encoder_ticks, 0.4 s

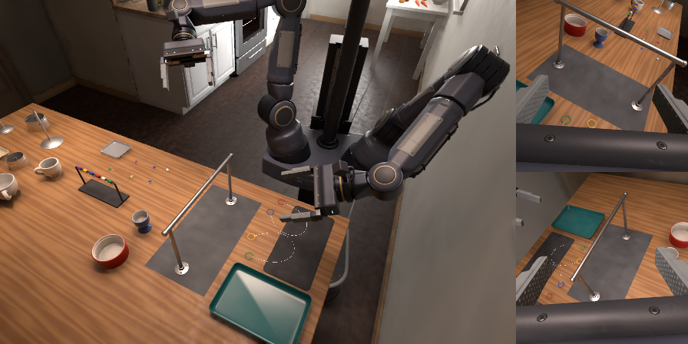R joints 51 -24 -16 101 44 87 93, 269 -418 393, 78 33 -53, 32 -94 -12, 110. L joints -14 32 6 99 62 46 80, 472 -98 248, 7 -92 -39, -97 -16 20, 110. Torso joints 526. Camera 951 -61 781, -70 -16 -69, -24 97 2
2628,1773,1872,3193,2548,3039,3105,110,1892,2418,2116,3173,2750,2567,2955,110,526

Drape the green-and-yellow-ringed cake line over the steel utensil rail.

2627,1774,1871,3194,2548,3039,3104,110,1737,2575,1987,3160,2821,2491,2788,110,526
